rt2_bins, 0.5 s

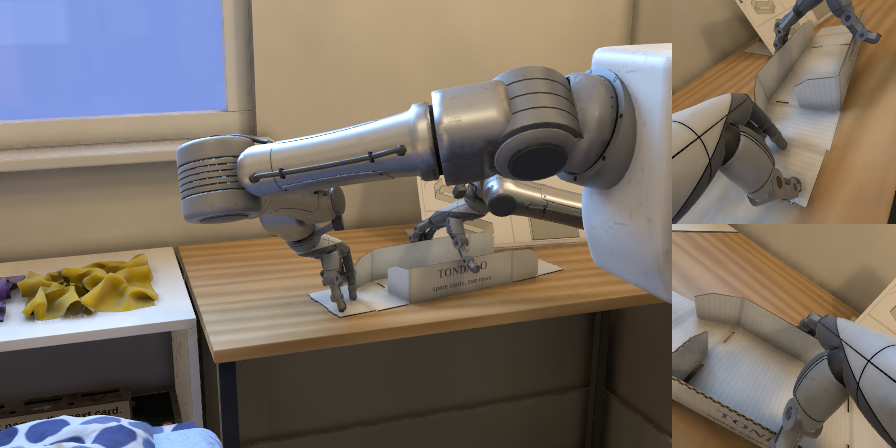R 652 84 804, -7 18 -98, 98 22 -3, 104, tips 6 -40 114, 26 142 112, 7 143 112, -11 144 108. L 597 296 779, -17 -23 -96, -81 59 0, 25, tips 14 -22 134, 16 -79 135, 7 -47 80, -11 -44 71. Base. Camera -708 713 1305, 92 -28 -27, -29 -96 -1

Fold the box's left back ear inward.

0 133 123 134 127 136 122 0 126 142 139 128 123 132 128 123 130 128 123 133 128 128 128 128 128 128 202 128 128 128 128 128 128 128 128 128 128 128 128 128 128 128
